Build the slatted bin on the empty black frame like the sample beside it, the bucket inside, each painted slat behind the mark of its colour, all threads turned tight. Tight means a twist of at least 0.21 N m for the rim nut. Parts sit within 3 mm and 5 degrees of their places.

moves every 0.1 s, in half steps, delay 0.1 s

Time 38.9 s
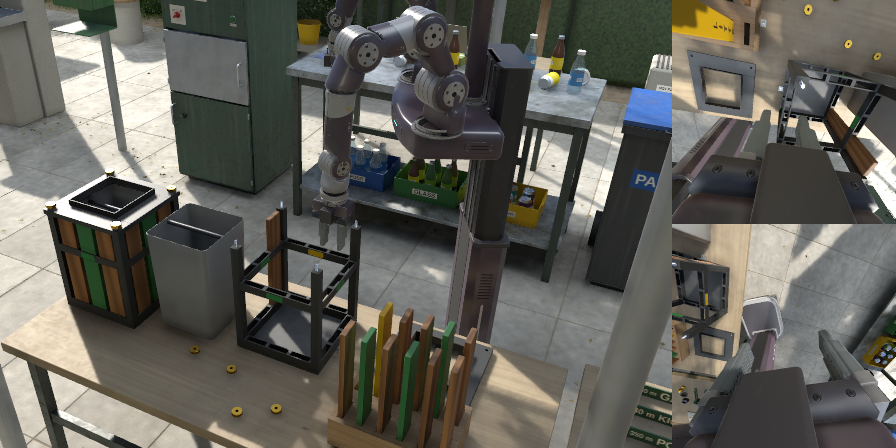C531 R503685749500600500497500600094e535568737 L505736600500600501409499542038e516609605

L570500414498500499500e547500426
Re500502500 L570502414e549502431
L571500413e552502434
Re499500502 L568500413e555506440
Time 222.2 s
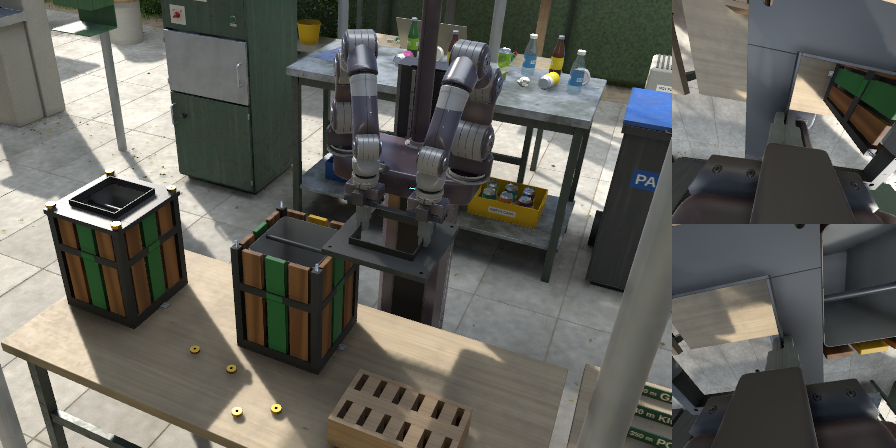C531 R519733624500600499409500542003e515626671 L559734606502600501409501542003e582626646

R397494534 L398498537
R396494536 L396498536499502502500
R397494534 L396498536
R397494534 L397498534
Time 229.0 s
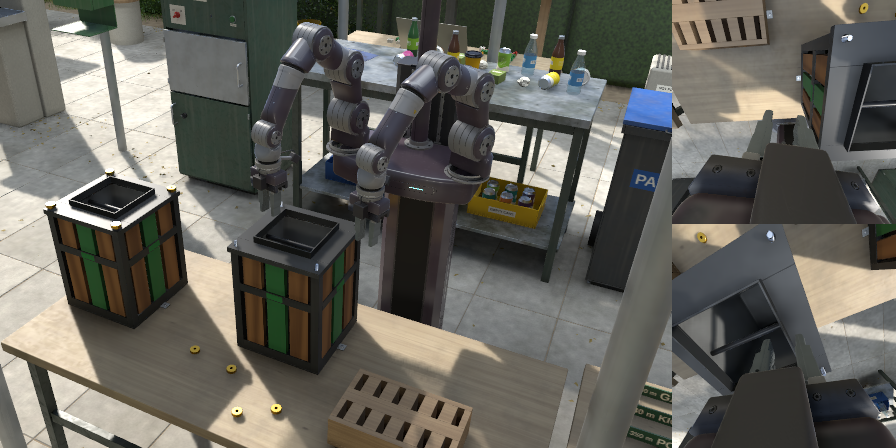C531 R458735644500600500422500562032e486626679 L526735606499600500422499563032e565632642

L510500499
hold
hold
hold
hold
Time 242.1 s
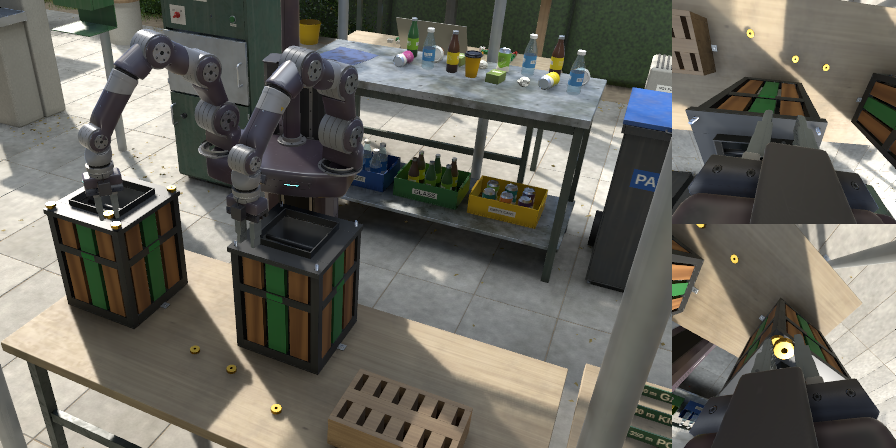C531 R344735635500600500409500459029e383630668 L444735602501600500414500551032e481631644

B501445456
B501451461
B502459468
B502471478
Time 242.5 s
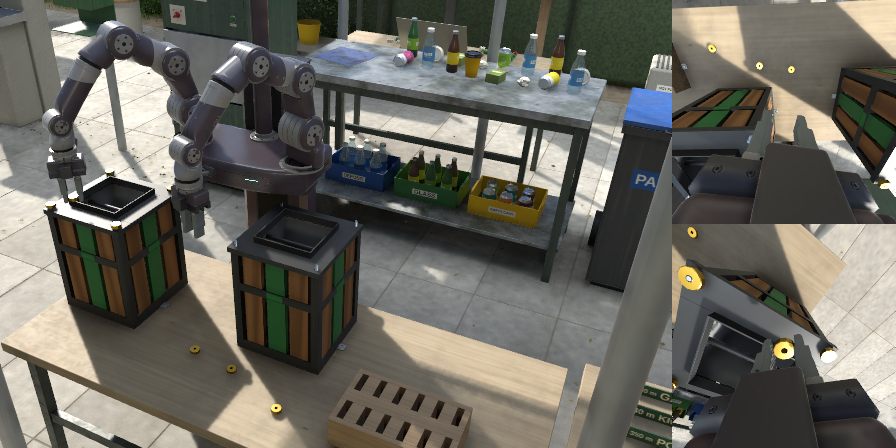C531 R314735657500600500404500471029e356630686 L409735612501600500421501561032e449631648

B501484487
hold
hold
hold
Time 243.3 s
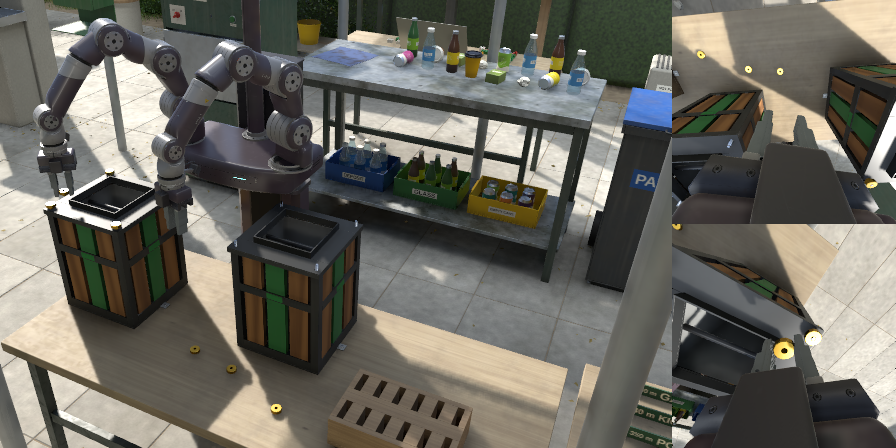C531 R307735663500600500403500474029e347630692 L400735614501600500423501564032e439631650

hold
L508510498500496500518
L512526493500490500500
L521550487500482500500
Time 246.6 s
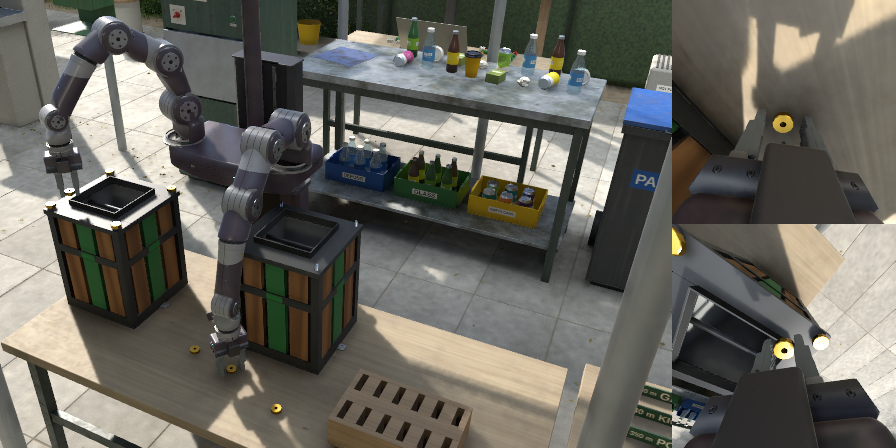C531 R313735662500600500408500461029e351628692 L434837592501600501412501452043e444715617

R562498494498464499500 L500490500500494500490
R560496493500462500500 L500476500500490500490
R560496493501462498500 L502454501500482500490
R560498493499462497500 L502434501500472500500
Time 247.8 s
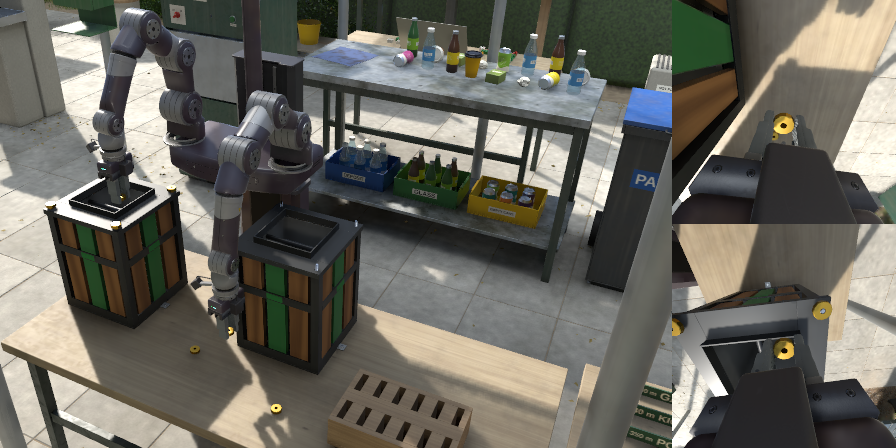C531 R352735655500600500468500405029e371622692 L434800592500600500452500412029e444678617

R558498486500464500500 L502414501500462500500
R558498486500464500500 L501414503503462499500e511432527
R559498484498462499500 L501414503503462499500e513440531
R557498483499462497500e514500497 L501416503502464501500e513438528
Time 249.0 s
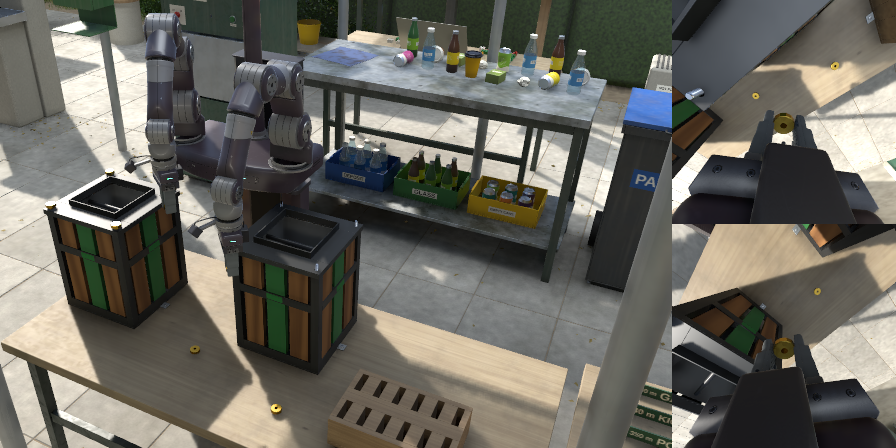C531 R389735643499600500551501414029e387624686 L439751595500600500535500406029e454638635

R554500476498464499500 L542458516500464500500
R554500476498462499500 L547464520502462501500
R554498474498462499500 L554470524503462499500
R554498474499464497500 L558474525501462498500
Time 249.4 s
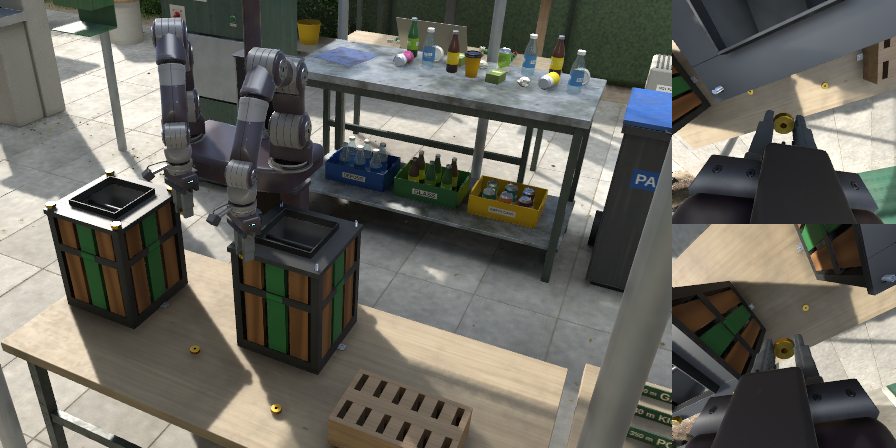C531 R401735638499600500573500432029e392625682 L448742598499600500560501420029e460631642

R553500475501464498500 L561480527501464498500
R553500475498464499500 L566486530501464498500
R554500474498464499500 L573492532501462498500
R554500474498462499500 L576494534499462497500
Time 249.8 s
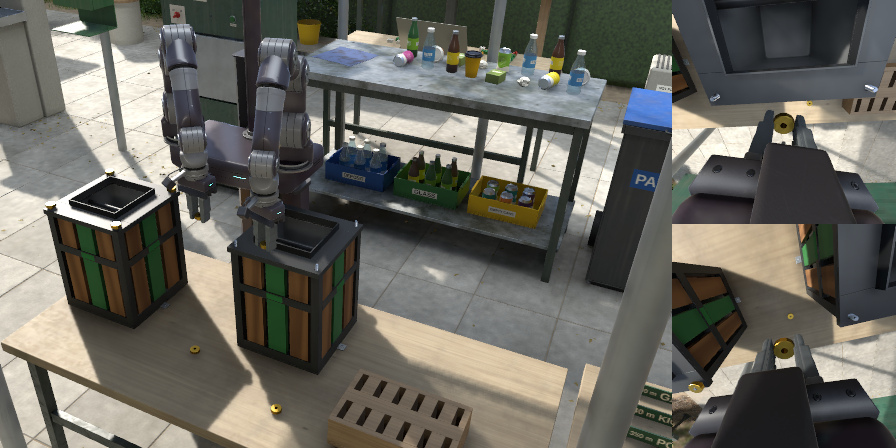C531 R412735632500600500589500454029e398629678 L462738603499600501580501440029e467627648

R553498475498462499500 L576496537499462497500
R553498475498462499500 L575498539501462498500
R552500477500464500500 L573498542501462498500
R552500477501464498500 L571498545501464498500
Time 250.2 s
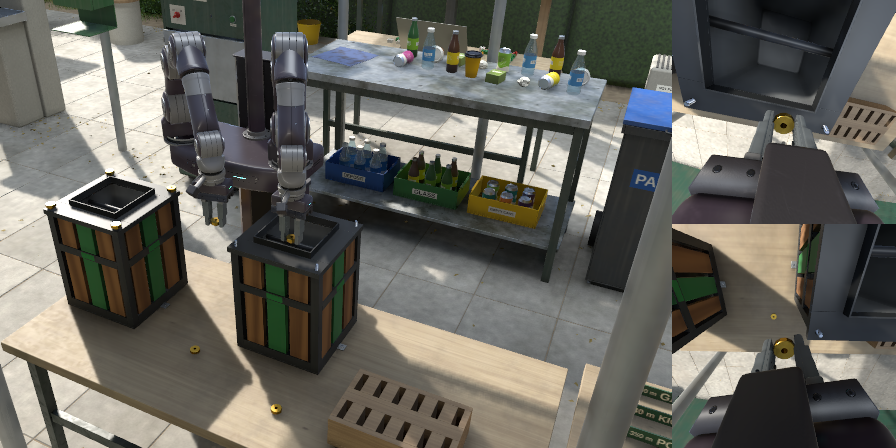C531 R424735626500600500598500482029e404633674 L478737611499600500594501465029e473624653

R549500477499464497500 L567498550501464498500
R543504479498466499500 L565498554502462497500
R528514487498472499500 L563498557502462497500
R513522495498476499500 L561498560501462498500
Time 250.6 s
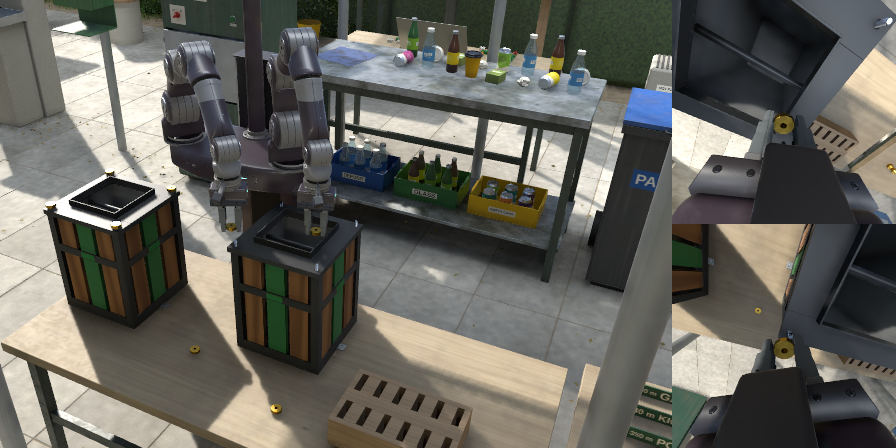C531 R435736621500600500600500509029e410638669 L493737621499600501600501492029e478623659

R503520499498482499500 L557498562501464498500
R499512502498490499500 L556498564502464497500
R498504503 L555500568502462497500
L552498569501462498500
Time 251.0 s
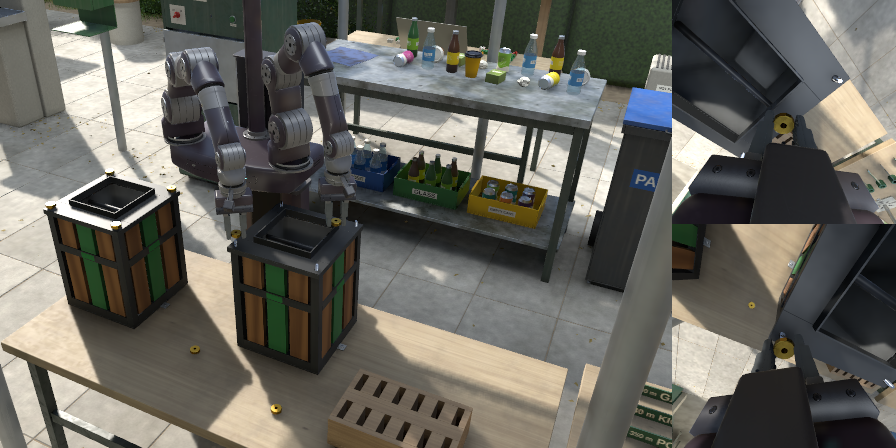C531 R437740620500600500597500523029e412641668 L506737634499600500598501521029e482622665

R499498502500500500500 L549498564501466498500
L542500555504470498500
L530510542503474499500
L518520524501478498500
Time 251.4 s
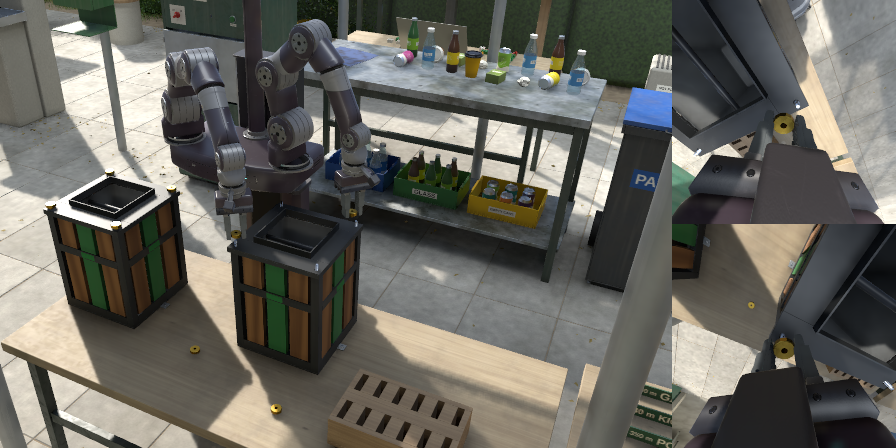C531 R437740620500600500597500523029e412641668 L516737647499600500589501546029e485622669

L509520511501484498500
L501516506501490498500
L498510503
hold
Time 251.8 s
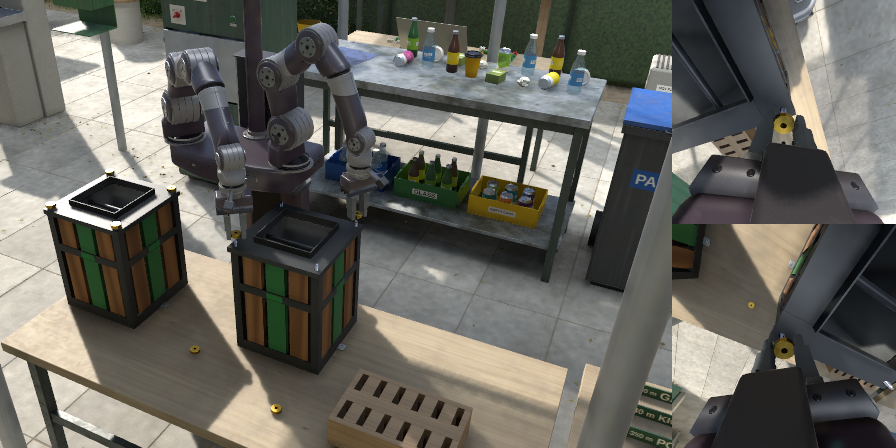C531 R437740620500600500597500523029e412641668 L519742650499600501582500557029e489624668

hold
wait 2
R496498502 L497498501
R496500502 L496498499
R496500502
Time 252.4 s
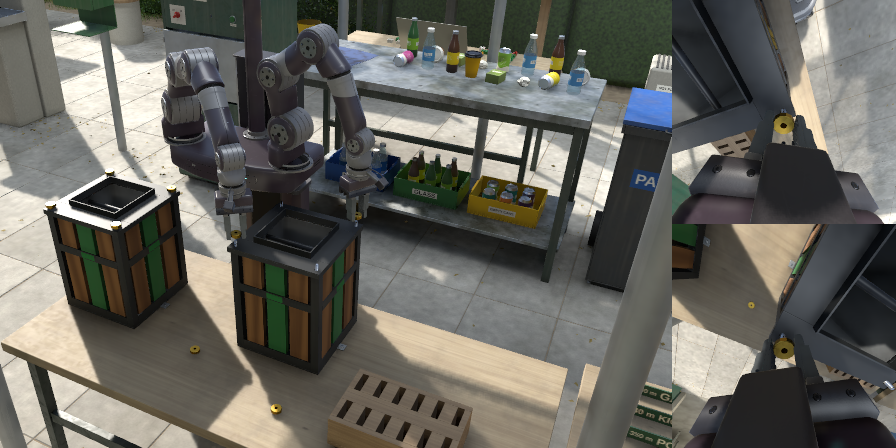C531 R437740620500600500597500523029e412641668 L519742650500600501582500557029e489624668

hold
hold
hold
R499504502 L498504503e498510503
R499510502 L497510508e504512501
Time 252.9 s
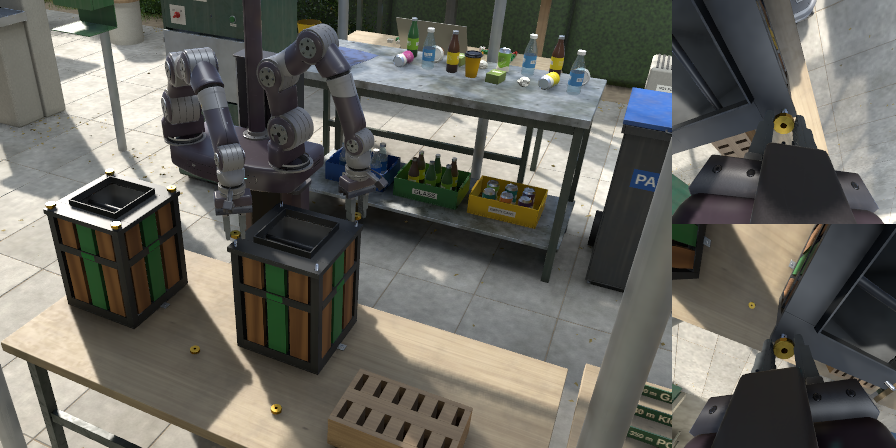C531 R437741620500600500597500523029e412641668 L518742650500600501582500557029e489624668

R497514501e501508498 L497514505e517506492
R497516501e503514495 L498516503e522506488
R499518502e502516497 L498516503e521508490
R499512502e502510497 L496514502e518508491
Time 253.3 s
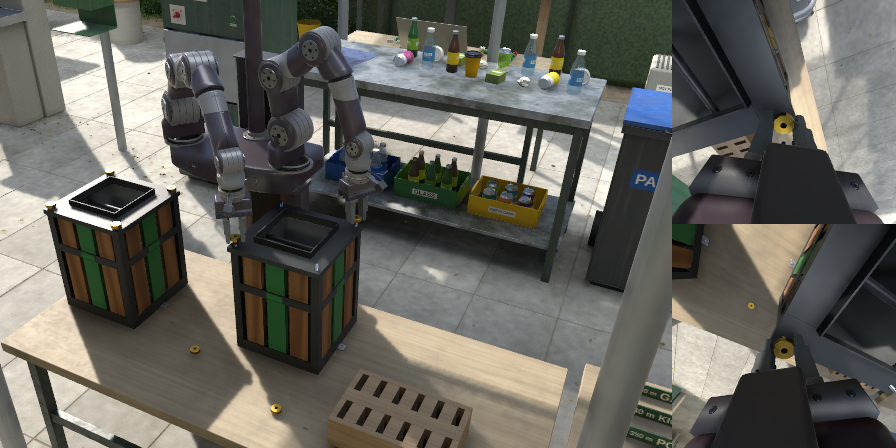C531 R437744620500600500597500523029e412643667 L518745651500600501582500557029e491626667

R499504502e502504497 Le514504493
Re502500497 Le507502497
L495504504
hold
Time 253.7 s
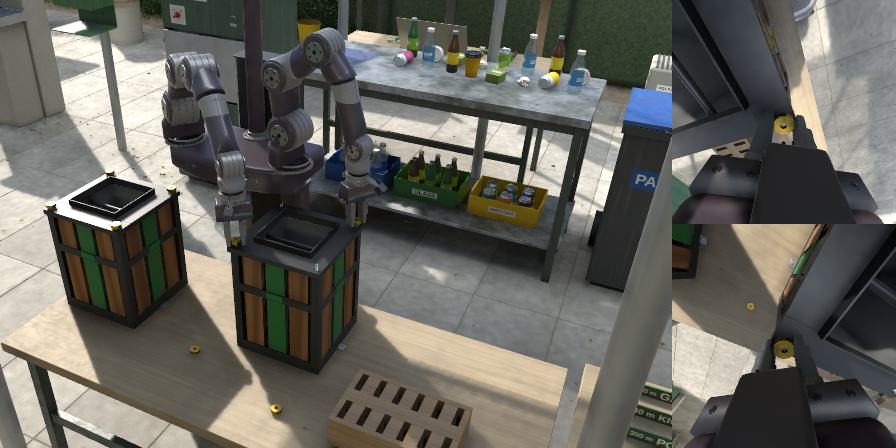C531 R437746620500600499597500523028e412644666 L518747651500600501582500557029e493626666

R499500502500506500500 L496504502501508503500
R498500503500546500500 L496504502501544503500
R498500503500588500500 L496504502500584500500
R498500503500604500500 L496504502500602500500
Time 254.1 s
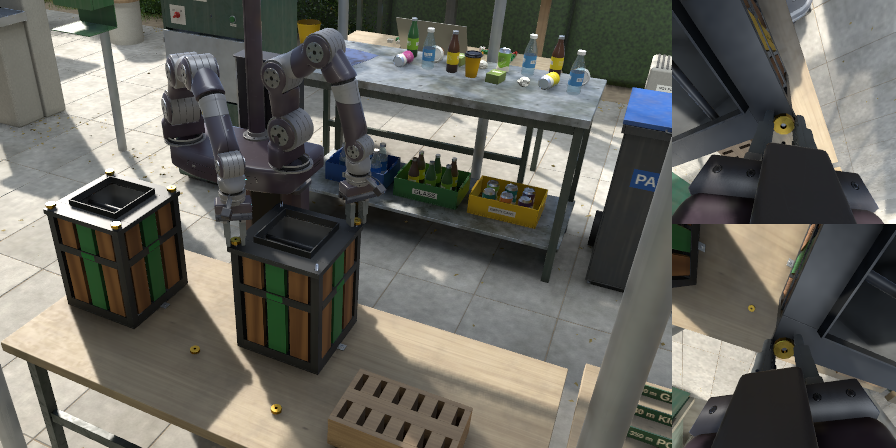C531 R437746620500600499600500508028e412644666 L518747651499600501590500544029e493626666

R498500503502608501500 L496504502500606500500
R498500503503610499500 L496504502500608500500
R498500503501608498500 L496504502502606501500
R498500503500610500500 L496504502502608501500
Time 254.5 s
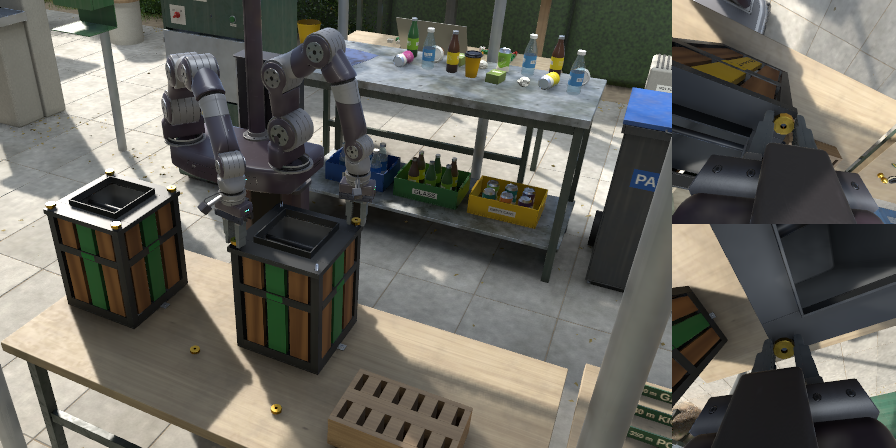C531 R437746620500600499575500434028e412644666 L519747651500600500595500469029e493626666

R498500503500608500500 L496502502502608501500
R498500503500608500500 L496502502500608500500
R498500503501610498500 L496502502499608502500
R498500503501608498500 L494502501502606501500
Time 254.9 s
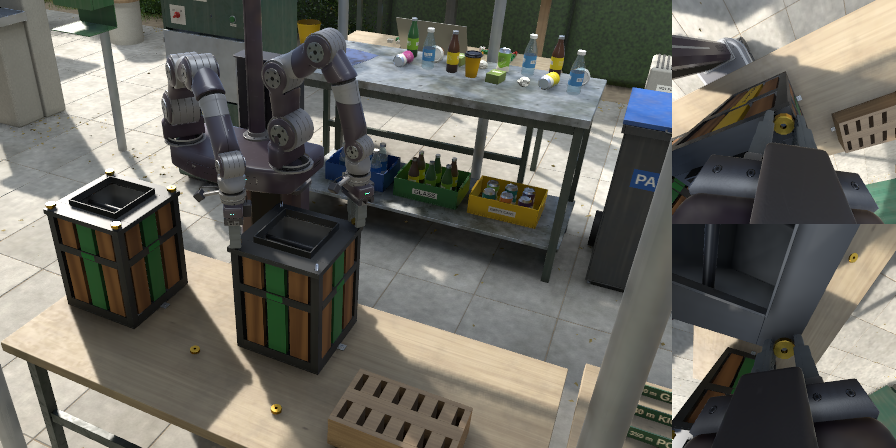C531 R437746620500600499502499400028e412644667 L519747651500600500543500410029e494626665

R498500503500610500500 L494502501502608501500
R498500503500608500500 L494502501502608501500
R498500503501608498500 L494502501500606500500
R498500503501608498500 L493502503499606502500
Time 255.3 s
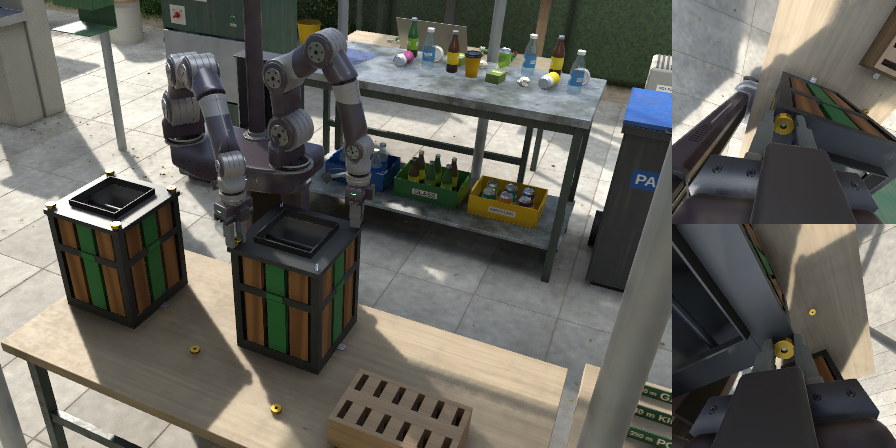C531 R437746620500600499428499431028e412644667 L519747650500600501465501407029e494626665

R499500504501608498500 L493502503502606501500
R499500504501608498500 L493502503502606501500
R499500504501610498500 L493502503502608501500
R499500504501608498500 L493502503500606500500
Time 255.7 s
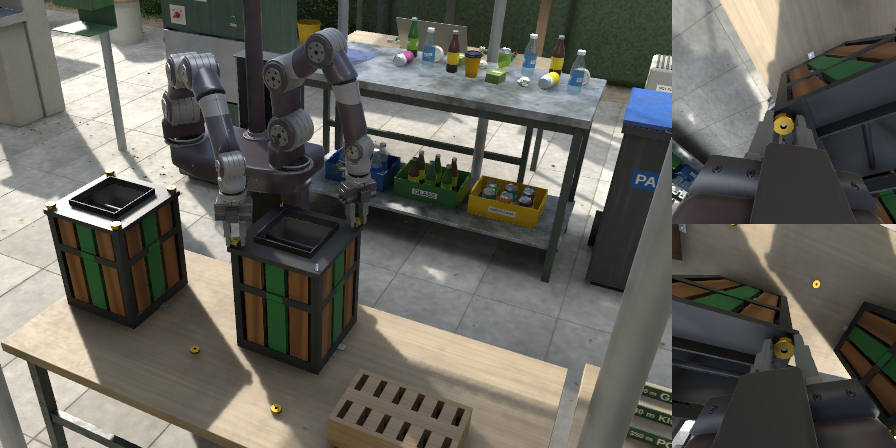C531 R437746620500600499400500505028e412644667 L519747650500600500408500460029e494626665

R498500503501608498500 L493502503499606502500
R499500502501608498500 L495502504501608503500
R499500502501610498500 L495502504502608501500
R499500502501608498500 L495502504500606500500
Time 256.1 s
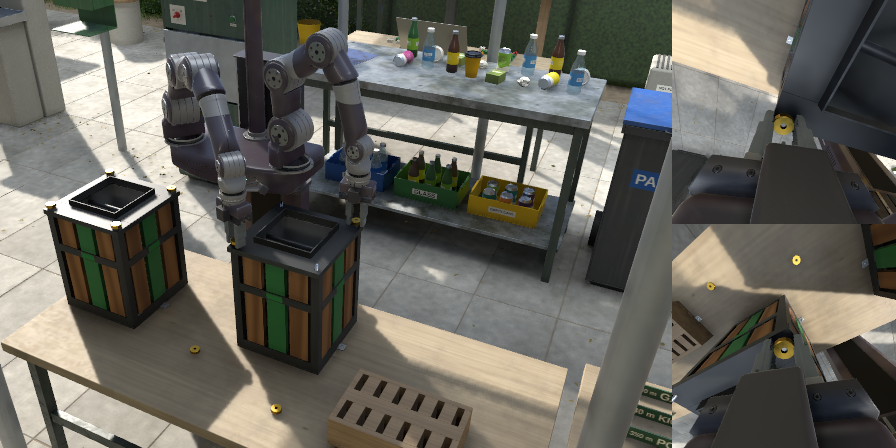C531 R437746620500600500436500577028e412644666 L518747650499600500408499538029e495626665

R499500502500608500500 L495502504500608500500
R499500502500610500500 L495502504500608500500
R499500502500608500500 L495502504500606500500
R499500502500608500500 L495502504500606500500
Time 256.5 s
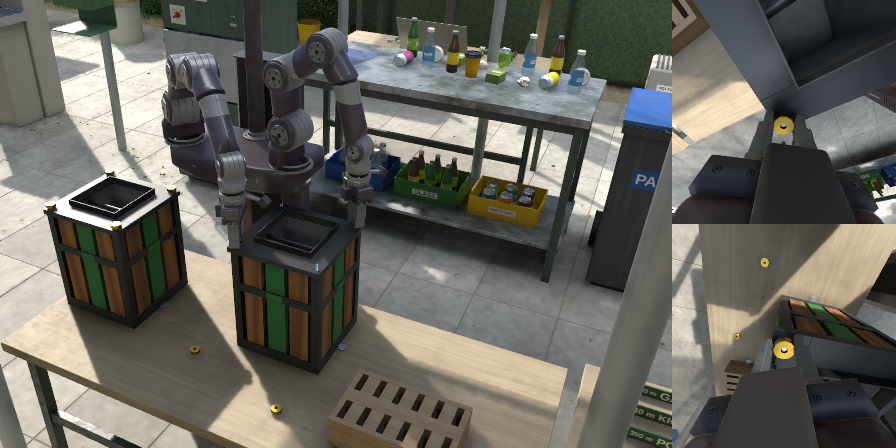C531 R437746620500600500514500599028e413644666 L518747650499600500463499593029e495626665

R499500502500602500500 L495502504500602500500
R499500502500562500500 L495502504502562501500
R499500502500522500500 L495502504502522501500
hold
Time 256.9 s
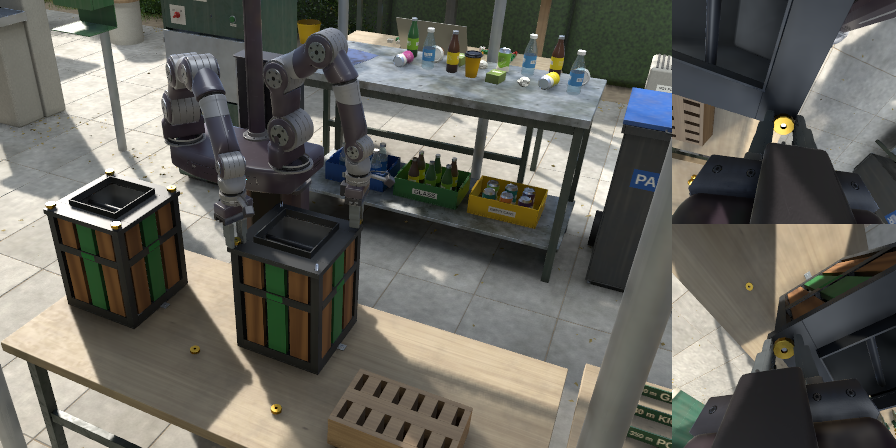C531 R437746620500600500572500569028e413644666 L518747651499600501528500596029e495626665

hold
R499500502500500500513 L495502504500500500513
hold
R499500502
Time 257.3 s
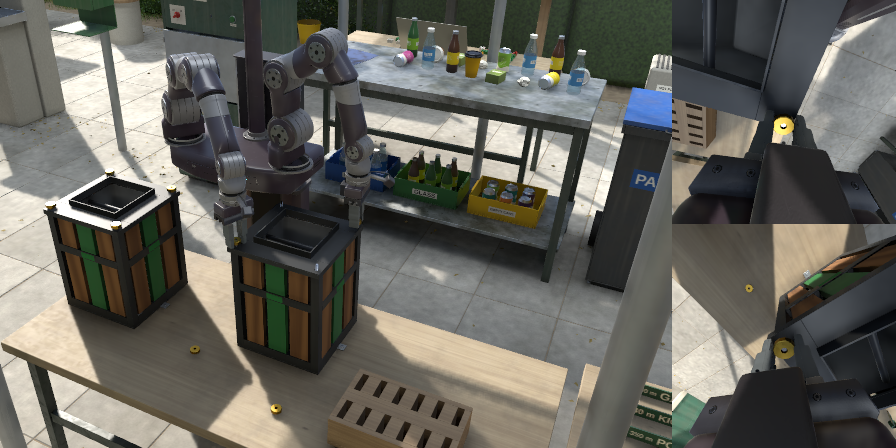C531 R437746620500600500574501567041e413644666 L518748651499600501530500595040e495626665

hold
R499498502500492500500 L499498502500494500500
R499498502500454500500 L499498502500456500500
R499498502501414498500 L499498502500416500500
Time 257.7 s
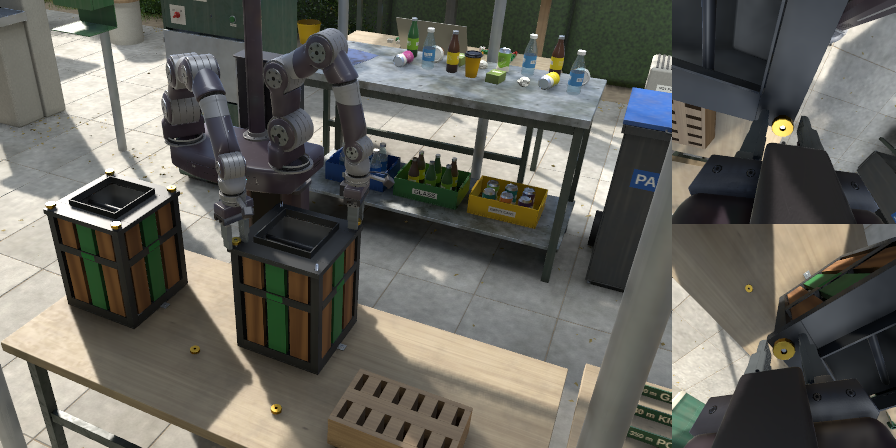C531 R437746620500600500572500569041e413644666 L518748651499600501528499596042e495626665

R499498502501398498500 L499498502500398500500
R497498501498396499500 L500498500500394500500
R497498501498392499500 L500498500500392500500
R499498502500394500500 L499498502500394500500
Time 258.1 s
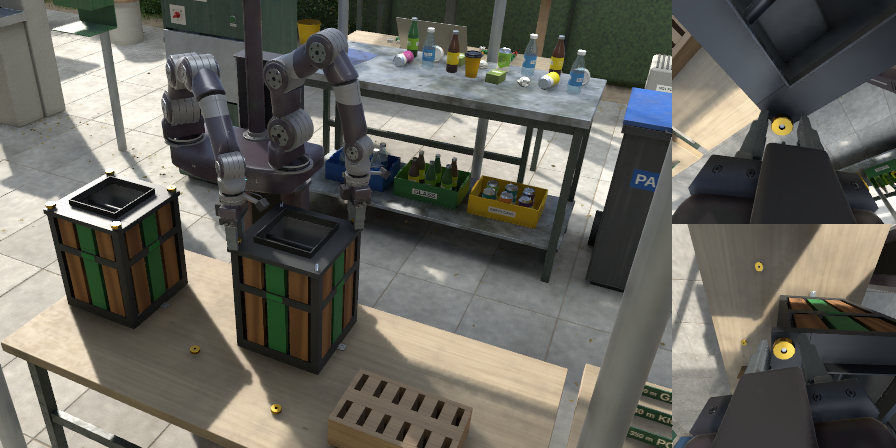C531 R437746620500600500509500600041e413644666 L518748651499600501458499591042e495626665

R499498502500394500500 L499498502500394500500
R499498502500394500500 L499498502500394500500
R499498502500394500500 L499498502500394500500
R499498502500394500500 L499496502500394500500
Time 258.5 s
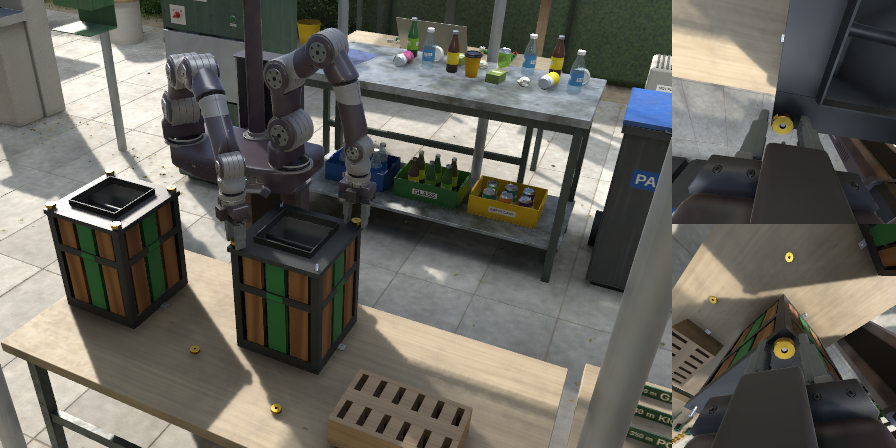C531 R437746620500600500435500576041e413644666 L518748651499600501406499533042e495626665

R499498502500394500500 L500496500500394500500
R499498502500394500500 L500498500500394500500
R499498502500394500500 L499498502500396500500
R499498502500392500500 L499498502500394500500
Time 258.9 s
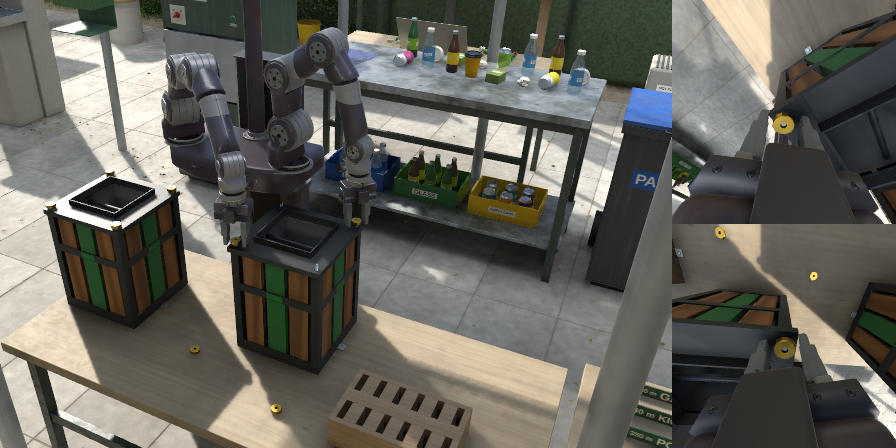C531 R437746620500600500400500506041e413644666 L518747651499600501411500455042e495625664

R498498503500394500500 L499498502500392500500
R498498503500394500500 L499498502500394500500
R499498502500394500500 L499498502500394500500
R499498502500396500500 L500496500498394499500
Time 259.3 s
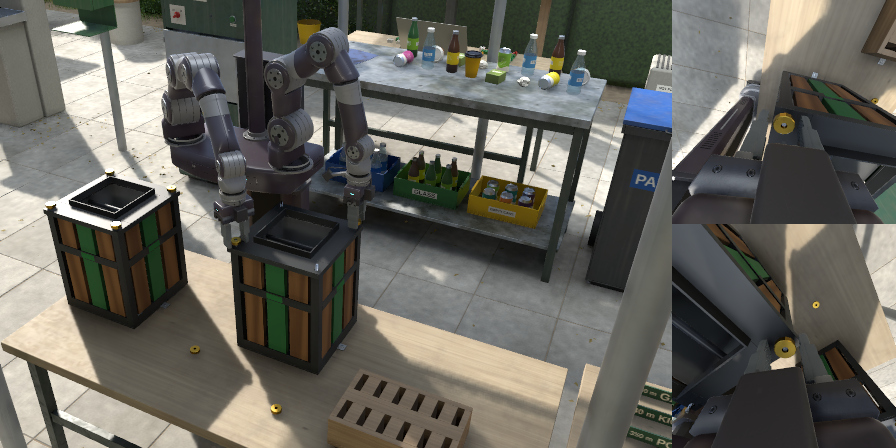C531 R437746620500600500427500431041e413644666 L519747651499600501471501404042e496625664

R499498502498394499500 L500496500498394499500
R499498502498394499500 L499498502500394500500
R497498501500394500500 L499498502500394500500
R499498502500394500500 L499498502500394500500
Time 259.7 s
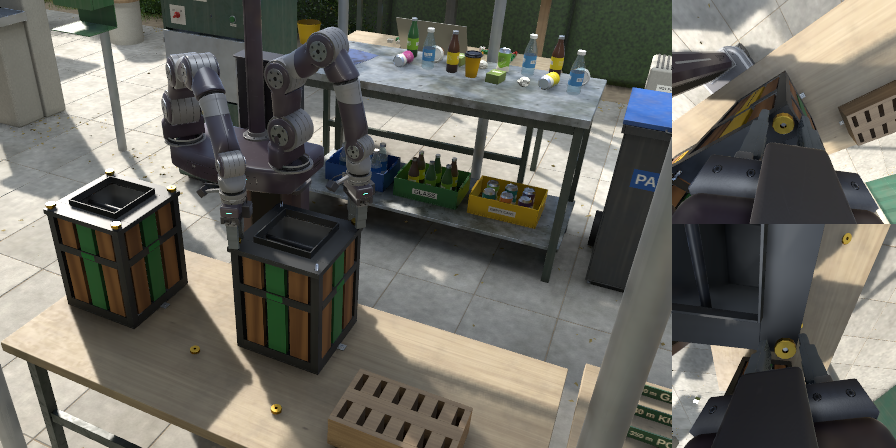C531 R437745620500600499499499400041e413644666 L519747651499600501549501413042e496625664

R499498502500394500500 L497498501500394500500
R499498502500394500500 L497498501500394500500
R499498502498396499500 L499496502500396500500
R498498503498402499500 L499496502500402500500
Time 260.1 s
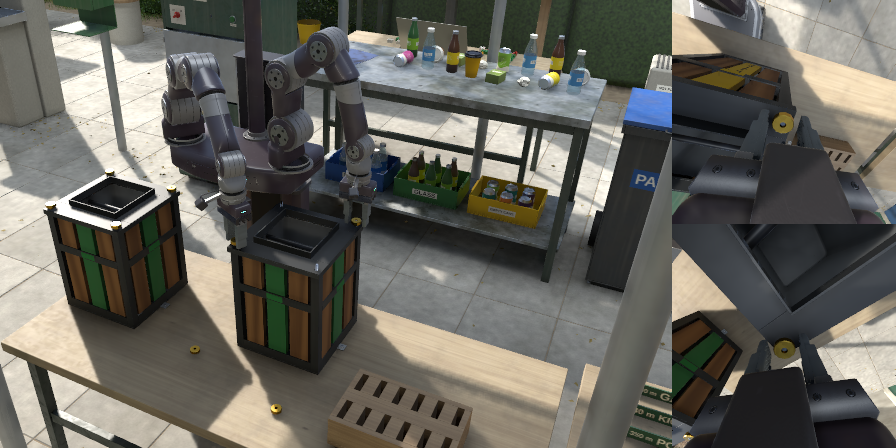C531 R437745620500600500572500430041e413644666 L519747650499600501597501475042e496625664

R498498503500438500500 L499498502500438500500
R497498501500478500500
hold
R499500502500502500460 L499498502500500500460
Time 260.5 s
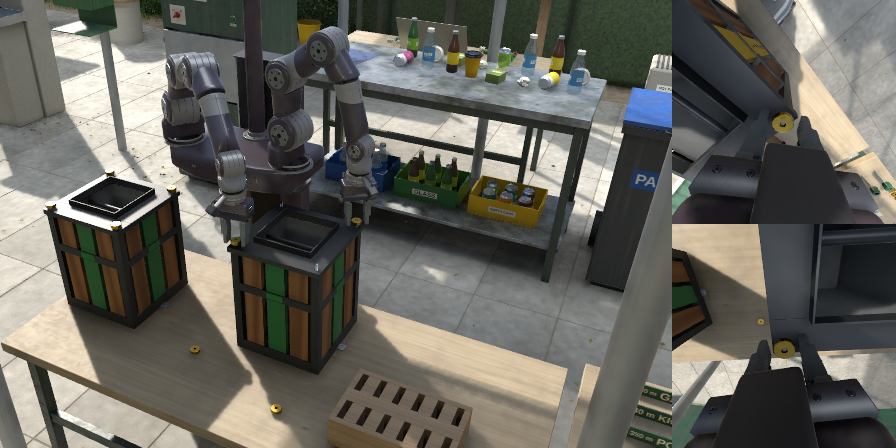C531 R437745620500600500596500471041e412644666 L519747651499600501598501522042e496625664

L499498502500500500460
L499498502500500500460
hold
hold
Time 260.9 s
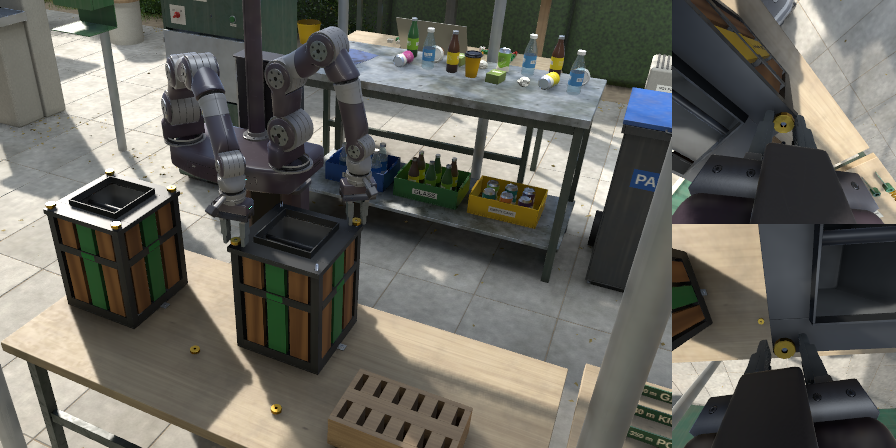C531 R437745620500600500595500470041e413644666 L518747651498600501598501522029e496625664

hold
R499498502500506500500 L502498501499508497500
R499498502500544500500 L502498501499546497500
R499498502500584500500 L502498501498584499500e495504504
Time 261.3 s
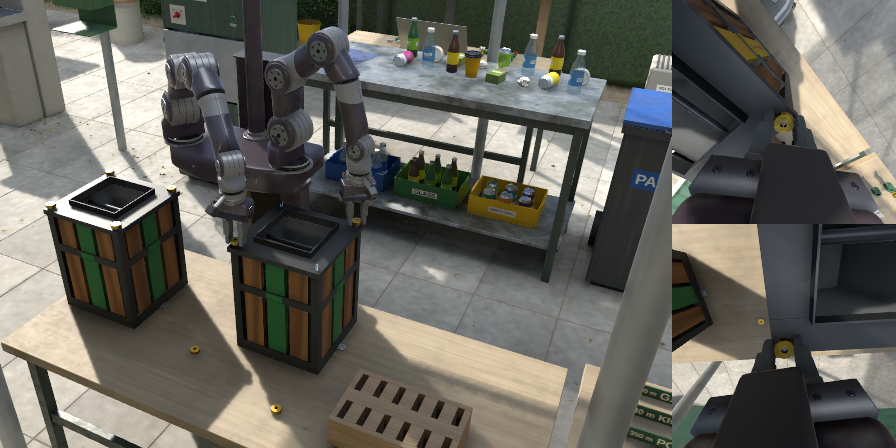C531 R437745620500600500595500469028e413644666 L518747651499600501598501520029e496625664

R499498502500604500500 L502498501498604499500
R499498502500606500500 L502498501498608499500
R499498502500606500500 L500498500498608499500
R498498503500606500500 L500498500498606499500
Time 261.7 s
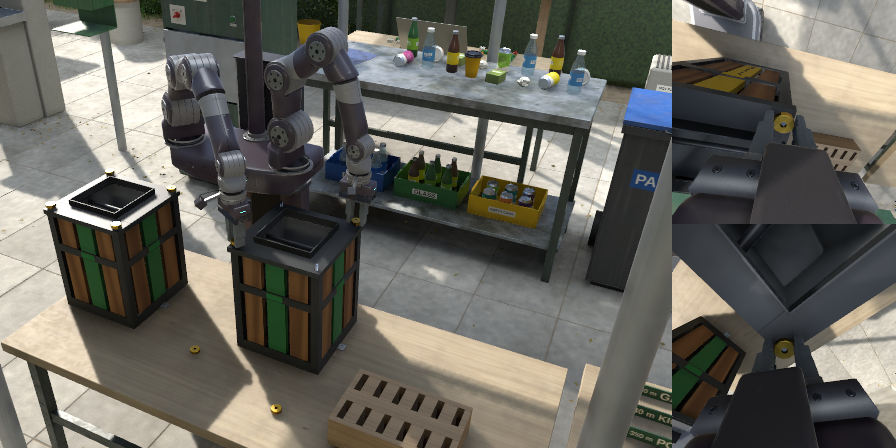C531 R437745620500600500551500414028e412644667 L519747651499600501587502451029e495625665

R498498503500606500500 L500498500498608499500
R498498503500606500500 L500498500498608499500
R498498503500606500500 L500498500498608499500
R497498505500608500500 L500498500498608499500
